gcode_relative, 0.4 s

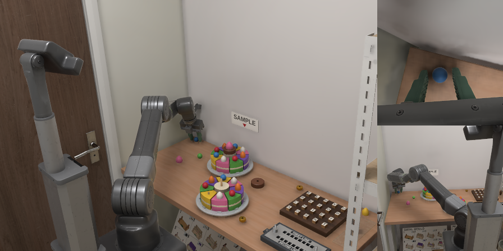R 743 466 17, 32 11 -94, 34 -94 0, 39. Base. Camera -555 -1050 999, 58 70 -41, 75 -66 -7

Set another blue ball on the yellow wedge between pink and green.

G91 G1 X0.0 Y0.0 Z0.0 A0.0 B0.0 C0.0 S0.0
